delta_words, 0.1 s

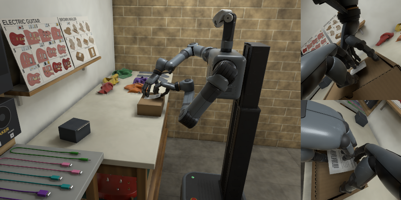R 21 530 1486, 0 100 3, -75 2 -66, 83, tips 17 -3 123, 28 97 125, 6 96 125, -17 97 121. L 58 517 1445, -64 76 10, 75 65 -12, 27, tips 17 -21 123, 25 -65 125, 6 -65 125, -14 -64 121. Base. Camera 1465, 1 37 93, 100 -2 0

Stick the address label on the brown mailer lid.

R right 1 down 5 away 1 tipright 1 open 2t500499500i500500500m500505500r500500500 L left 1 down 1 tipaway 0 close 4t500494501i500500500m500500500r500500500 B500500500
